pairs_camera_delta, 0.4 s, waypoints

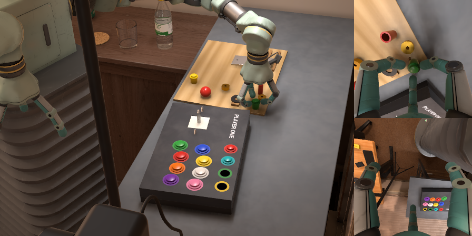R -330 21 1214, 4 79 62, 67 -48 57, 142, tips 0 -82 147, 71 41 147, -71 41 147. L 235 -48 1658, 4 79 61, 94 18 -29, 34, tips 0 24 133, 22 -13 133, -22 -13 133. Base. Camera 1022, -5 -79 -61

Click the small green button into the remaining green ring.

R: position x=+0 y=+0 z=+0 | L: position x=+0 y=+9 z=+7 rotation rx=+0.0 ry=+0.0 rz=-0.1 grip=-13 thumb thumb_x=+0 thumb_y=-5 thumb_z=+0 index index_x=-7 index_y=+4 index_z=+0 middle middle_x=+6 middle_y=+4 middle_z=+0 | base forward=+0 left=+0 turn_left=+0.0
